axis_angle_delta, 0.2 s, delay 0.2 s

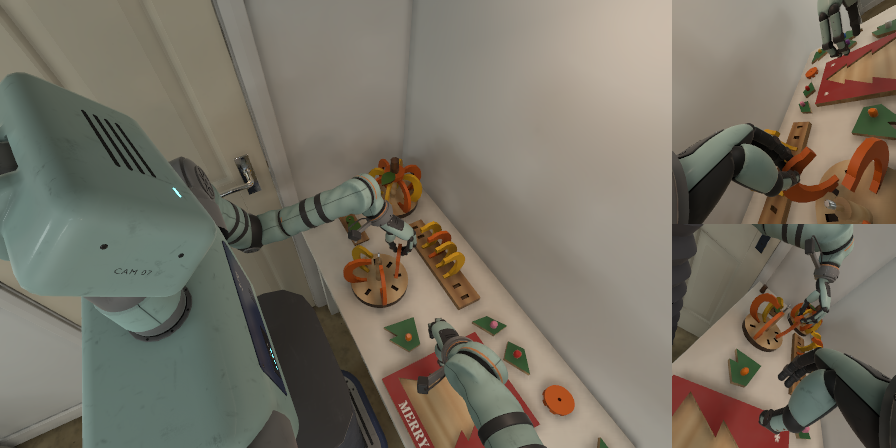R 357 -66 152, 0 0 -100, 34 94 0, 42, tips 13 12 105, 18 66 105, 3 67 105. L 407 179 152, -2 -2 -100, -80 60 0, 5, tips 13 -31 104, 20 -48 105, 5 -48 105. Base. Camera 132 -233 936, 17 57 -80, 91 -41 -10

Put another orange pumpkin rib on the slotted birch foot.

right position: 0.1 0.0 0.0; rotation: 0.45 0.73 -0.52 0.1; gripper: 4.2; thumb: 0.0 0.0 0.0; middle: 0.0 0.0 0.0
left position: -3.3 6.5 -0.7; rotation: 0.09 -0.02 1.00 18.5; gripper: 0.0; thumb: 0.1 -1.0 -0.3; index: -0.1 0.4 -0.1; middle: 0.0 0.4 -0.2
base: 0.0 0.0 0.0
